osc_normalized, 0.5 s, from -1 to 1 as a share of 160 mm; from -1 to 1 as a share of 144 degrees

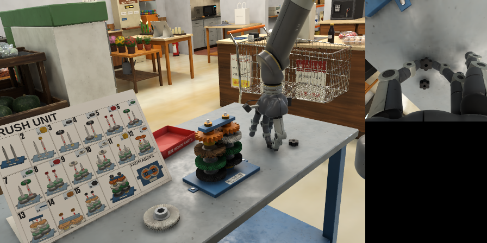R 520 49 829, 0 0 -100, 95 -31 0, 26, tips 0 -26 175, 30 101 174, 0 24 177, -30 96 176. Base. Camera -225 771 1306, 83 -43 -35, -49 -87 -9

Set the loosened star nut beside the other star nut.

[-0.002, 0.000, -0.025, 0.000, 0.001, -0.002, 0.85, 0.000, -0.063, 0.021, 0.000, 0.000, 0.000, 0.000, 0.096, 0.041, 0.000, 0.000, 0.000, 0.000, 0.000, 0.000]
